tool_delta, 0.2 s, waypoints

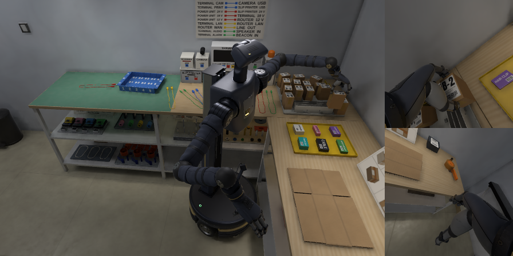R 189 876 527, 0 100 0, 81 0 -59, 96, tips 15 -12 123, 21 106 124, 4 106 125, -13 107 122, -28 104 102. L 931 872 1433, 0 100 0, -99 0 17, 73, tips 15 -3 125, 23 -91 126, 6 -91 125, -10 -42 56, -22 -42 51. Base. Camera 1091, -2 62 78, 100 3 0

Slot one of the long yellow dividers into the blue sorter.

R500500500 L527503534500500495486t501475498i499512500m500512499r500500500l501501501 B500500500
